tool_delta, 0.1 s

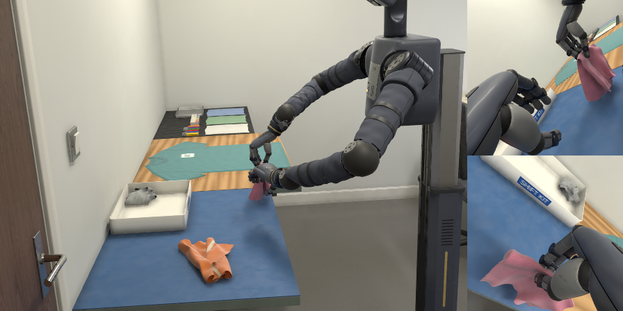R 71 608 2076, 0 100 0, -100 0 0, 0, tips 15 38 124, 20 52 125, 4 52 126, -13 47 122, -28 49 109. L 70 611 1839, -28 77 58, 34 64 -69, 39, tips 15 -20 125, 21 -74 125, 4 -73 125, -12 -73 121, -27 -75 109. Base. Camera 748, -1 26 97, 100 6 0

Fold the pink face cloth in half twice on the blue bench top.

R500500500t502516494i499490496m501494497r500500500l500501500 L500500500500500500501t500500500m500500500r500500500l500500500 B500500500
